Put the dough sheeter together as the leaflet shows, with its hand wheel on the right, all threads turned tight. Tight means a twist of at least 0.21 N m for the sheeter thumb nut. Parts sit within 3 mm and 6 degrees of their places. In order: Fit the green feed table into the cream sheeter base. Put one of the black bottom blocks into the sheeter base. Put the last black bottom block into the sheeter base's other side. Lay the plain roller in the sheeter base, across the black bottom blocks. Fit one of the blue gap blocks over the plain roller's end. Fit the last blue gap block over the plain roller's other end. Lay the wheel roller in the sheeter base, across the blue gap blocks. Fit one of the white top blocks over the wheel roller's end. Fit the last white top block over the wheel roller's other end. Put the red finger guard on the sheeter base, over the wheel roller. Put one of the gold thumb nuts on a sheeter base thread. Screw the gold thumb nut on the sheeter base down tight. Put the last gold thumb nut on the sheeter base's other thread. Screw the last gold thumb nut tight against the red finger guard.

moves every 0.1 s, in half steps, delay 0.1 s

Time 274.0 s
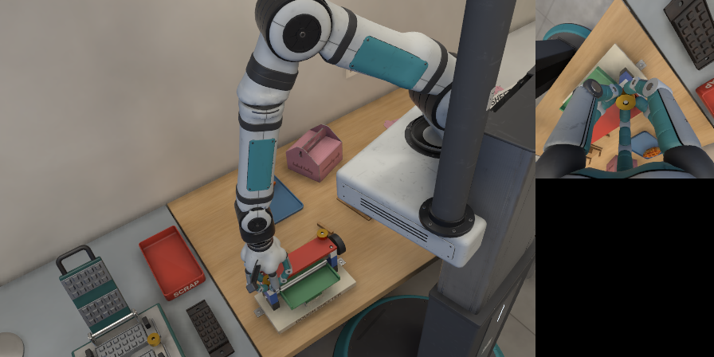C543 R470735408500600500461500592027t500480646i517488647m515517647r488518646l486484644e501575416

Rt500493500i507502499m501506499r496505500l492501501
Rt500493500i508503500m501506499r497504501l491505502
Rt500496500i507503500m501504500r499502500l492506502
Ri503502501m500501500l495505501
Ri500501501m500499501l497503501
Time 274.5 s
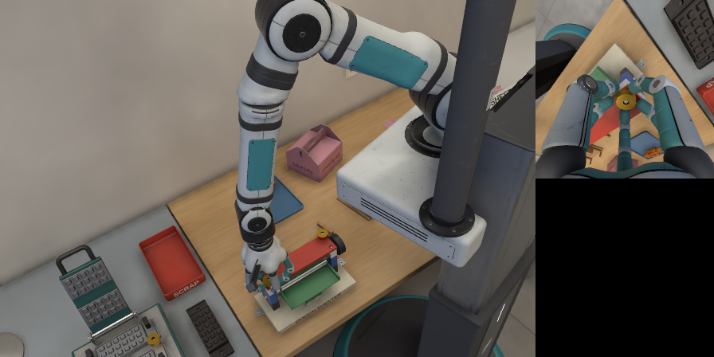C543 R470735409500600500461500592038t500473646i526491646m516523646r484522646l477489646e501575416

hold
hold
Rl500501500
R502494500t500498500i502500500m501501499r498502500l497500500
R504478503500504500500t500494500i506498500m503504499r496505500l494499500
R505458503t500491500i509497500m505507500r494507500l491497500
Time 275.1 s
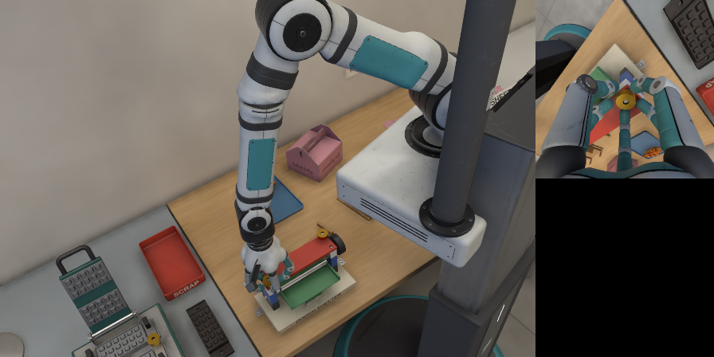C543 R470733409500600500462500592041t500471646i527491647m517523646r483523646l473491647e502574417

R505440503t500491500i509497500m506508500r494508500l491497500
R504432501
R502432500
R502436500
R502448500i501500500
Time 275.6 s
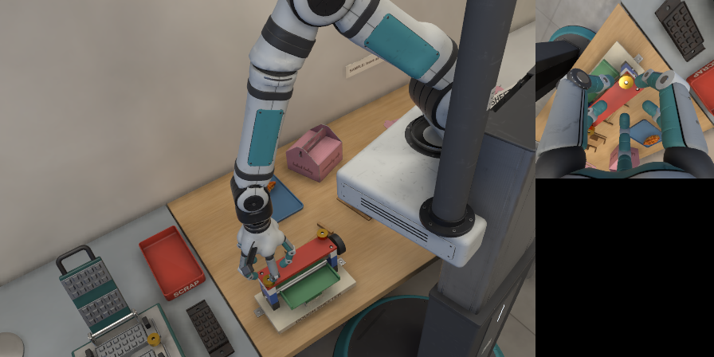C543 R471716409500600500462500593060t500462646i536488647m522531646r478531646l464488647e513561419

R502462500
R502480500
hold
R502498500
hold
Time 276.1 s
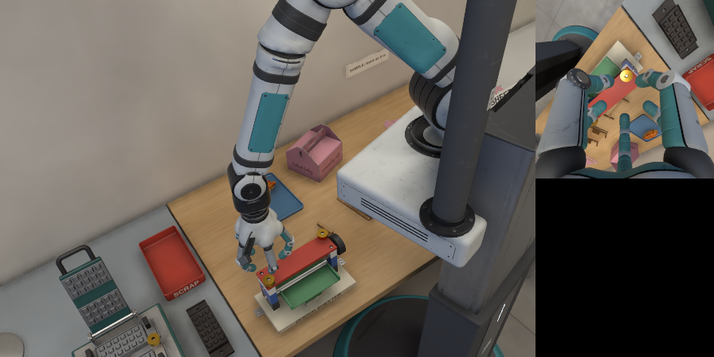C543 R471711409500600500462500593060t500462646i536488647m522531646r477531646l464488647e516558420

hold
hold
hold
hold
hold
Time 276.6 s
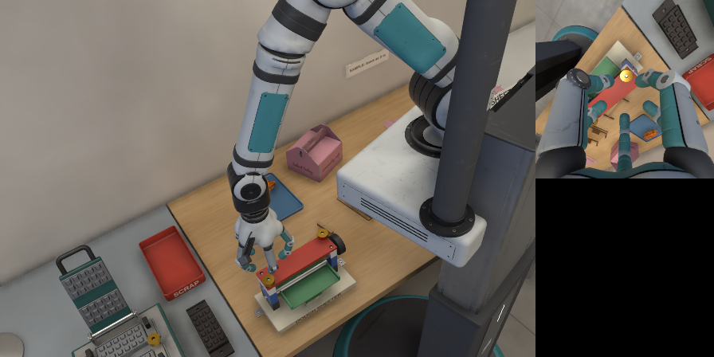C543 R471711409500600500463500593060t500462646i536488647m522531646r477531646l464488647e516558420

hold
hold
hold
hold
hold
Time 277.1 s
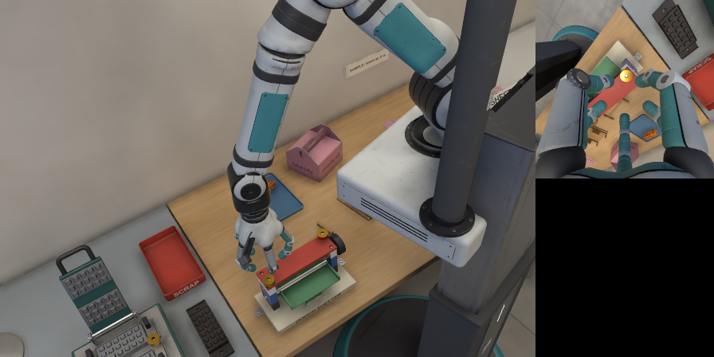C543 R471711409500600500463500593060t500462646i536488647m522531646r477531646l464488647e516558420

done
